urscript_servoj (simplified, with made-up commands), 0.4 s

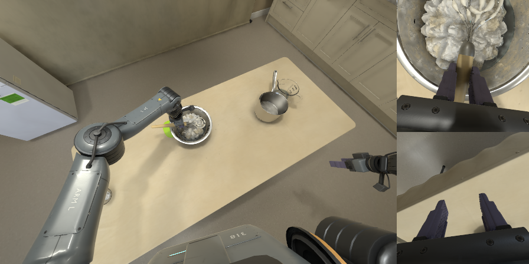R joints 94 124 -112 93 -61 2 61, 143 -710 953, 20 -1 -98, 4 100 0, 55. L joints 78 -1 -111 50 -62 4 -127, 572 8 876, 4 -8 -100, -100 1 -5, 24. Torso joints 507. Base. Camera 214 -13 1615, 35 -9 -93, -24 -97 0
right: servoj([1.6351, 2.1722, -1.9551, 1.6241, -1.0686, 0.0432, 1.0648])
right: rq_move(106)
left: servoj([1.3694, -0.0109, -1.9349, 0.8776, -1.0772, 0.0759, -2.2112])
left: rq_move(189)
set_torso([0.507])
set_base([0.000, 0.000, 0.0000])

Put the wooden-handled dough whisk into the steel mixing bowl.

right: servoj([1.6358, 2.1723, -1.9563, 1.6246, -1.0680, 0.0436, 1.0651])
left: servoj([1.3215, -0.0556, -1.9678, 0.7867, -1.0376, 0.0848, -2.2379])
left: rq_move(255)
set_base([0.000, 0.000, -0.0001])
